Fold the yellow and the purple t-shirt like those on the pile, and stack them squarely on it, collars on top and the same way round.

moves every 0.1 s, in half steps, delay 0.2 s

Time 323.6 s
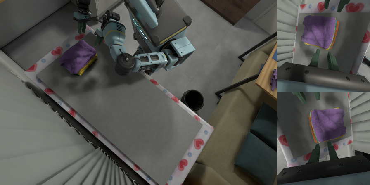C571 R441722421482586452445451432026e454693523 L468724400457586473554549569026e513676342

R488458501515500488500 L503458487515500488500
R486460495515500488500 L498460484515500488500
R483460490515500488500 L495460481513500488500
R478462485515500488500 L492462477513500488500
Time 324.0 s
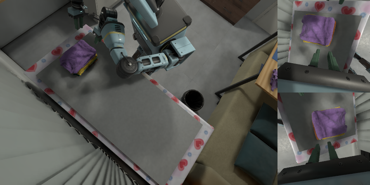C571 R438713422491592463441465427026e449690516 L470714398466593484558534573026e516674337

R475464482515500488500e481472443 L489464472516500490500
R474464478516500490500e484466440 L486464469516500490500
R473466476514500490500e486472439 L483466467513500488500
R478474479512502491500 L485474473512500491500e508490490
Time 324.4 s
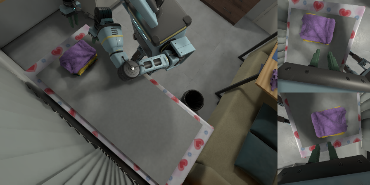C571 R434705419500596474439479424026e445685504 L468706393474596495561521577026e518674332

R482484486509502494500 L489484480509500494500e510486489
R490488492 L493488489e507486494
R498496499502500499500
hold
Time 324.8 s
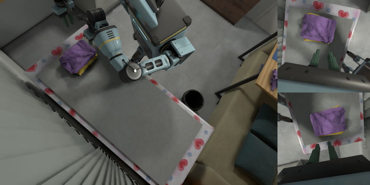C571 R429699415506598481437489423026e443680493 L465701387480598502562511578026e520672329

L500498500500500500500
R500500500500500500540 L502500499500500500540
R506500507500502500540 L513498495500500500540
R511496518500504500540e506490521 L524496488500500500540
